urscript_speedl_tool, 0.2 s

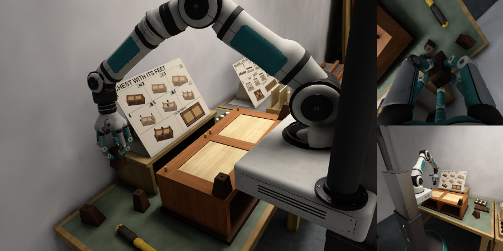R -306 487 791, 0 99 -16, -72 11 69, 32, tips 0 -26 146, 24 -8 146, 11 20 145, -11 20 145, -21 -7 146. Base. Camera 1457, -5 46 89, 99 11 0

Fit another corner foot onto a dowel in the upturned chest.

speedl(in_tool([-0.122, -0.196, -0.158, 0.03, 0.00, -0.07]), a=5)
rq_move(228)
set_thumb([0.000, 0.000, 0.000])
set_index([0.000, 0.000, 0.000])
set_middle([0.005, 0.000, 0.005])
set_ring([-0.006, -0.001, 0.000])
set_little([0.000, 0.000, 0.000])
set_base([0.000, 0.000, 0.00])
